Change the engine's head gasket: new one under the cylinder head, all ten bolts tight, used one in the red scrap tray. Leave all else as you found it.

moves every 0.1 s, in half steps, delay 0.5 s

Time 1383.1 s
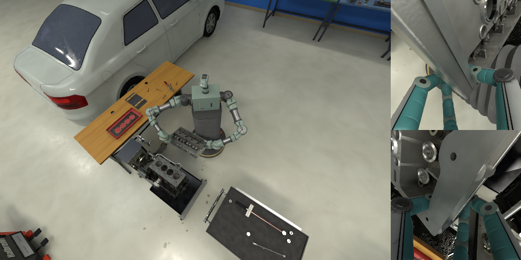C559 R392906457507596528441526424025t500470644i513509649m506514642e357824500 L491914444455579541440439552024t500522643i502486644m495477641e580846450

hold
R501456494501500492500 L503454494
R501456492503500492500 L503454492503496506500
R501456490505502489500 L501452490
R499454486507500489500 L501450488503494508500
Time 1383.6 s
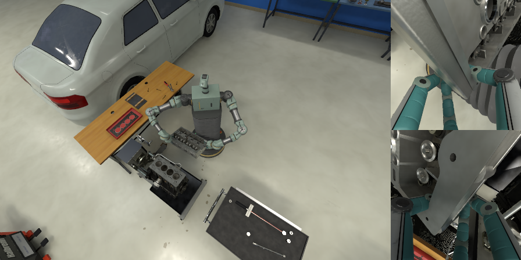C559 R392907458504596527440525424025t500470644i513509649m507513642e357824500 L491914444455579541440439552024t500522643i502485644m495477641e580846450

R498454484509500487500 L499448488505494508500
R498454484508500485500 L499448486505492508500
R498454484510502485500 L499446486505494508500
R496454484512502483500 L498444484505492508500
R496452482512500483500 L496440484505492508500
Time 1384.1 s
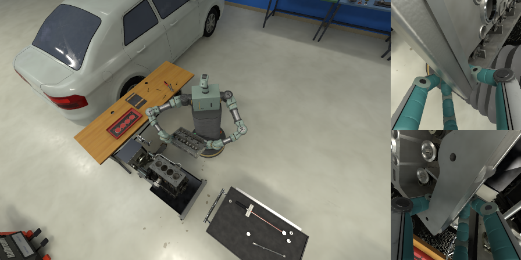C559 R392907457506596528441526424025t500469644i513509649m507513642e358824500 L491914444455579541440439552024t500522643i502485644m495477641e580846450

R498452482514500480500 L498438484507492507500
R498450482514500480500 L498434484507492509500
R498450482516502480500 L498432484
R498448482516502480500 L498432484505492510500
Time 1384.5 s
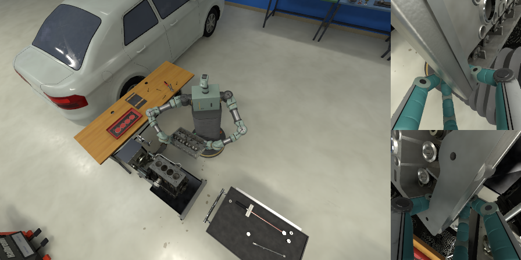C559 R392907455510594532441531425025t500469644i513509649m506514642e358824498 L490913442453578542440437549024t500522643i501485644m495477641e580846450

R498446484514500480500 L499432486505492508500
R499444486514500478500 L499432486507492509500
R499444488514500480500 L499430488
R499444490514500480500 L501430488505494510500
